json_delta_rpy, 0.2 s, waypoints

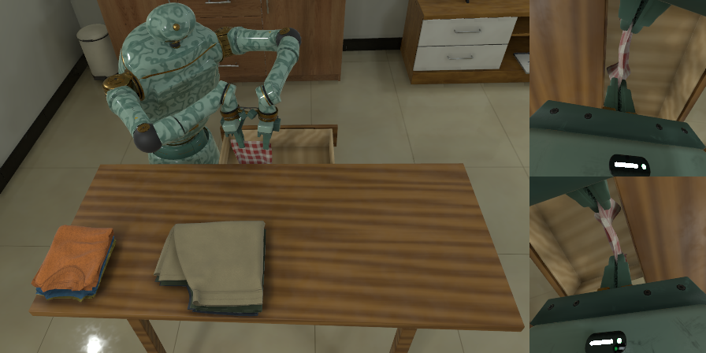R 521 -4 819, 18 8 -98, 60 -80 5, 3. L 590 53 818, -3 -10 -99, -61 79 -6, 3. Base. Camera 1507 -686 1827, -56 44 -70, 67 74 -7

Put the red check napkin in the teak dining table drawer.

{"right": {"position": {"x": 4.5, "y": -4.0, "z": -16.0}, "rotation": {"roll": -0.2, "pitch": -0.5, "yaw": 4.7}, "grip": 0.00}, "left": {"position": {"x": -0.2, "y": 2.8, "z": -16.0}, "rotation": {"roll": -0.2, "pitch": -0.4, "yaw": 5.0}, "grip": 0.01}}
